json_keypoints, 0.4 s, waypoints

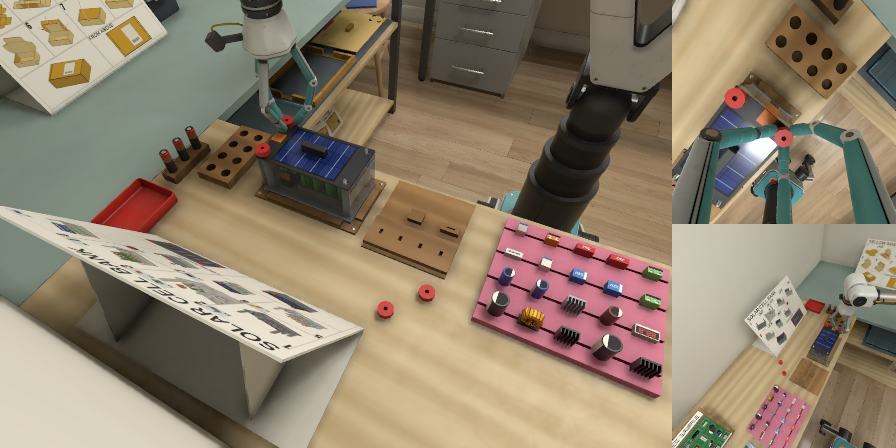R 386 -531 931, 0 1 -100, -99 -16 0, 19, tips 0 -16 198, 13 7 198, -14 8 198. Base. Camera 872 -144 1409, -52 -32 -79, -45 89 -7
{"arm": {"points": [386.7, -532.0, 1051.2, 405.6, -528.1, 931.2, 367.2, -534.3, 931.2], "thumb": [0.0, -16.1, 198.0], "index": [13.4, 7.0, 198.2], "middle": [-14.3, 8.0, 198.3]}, "base": [0.0, 0.0, 0.000]}

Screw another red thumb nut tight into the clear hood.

{"arm": {"points": [386.0, -530.6, 1051.6, 395.2, -538.1, 931.6, 377.2, -522.7, 931.7], "thumb": [0.0, 1.1, 192.1], "index": [-8.8, -3.1, 189.3], "middle": [6.6, -5.0, 189.2]}, "base": [0.0, 0.2, 0.000]}
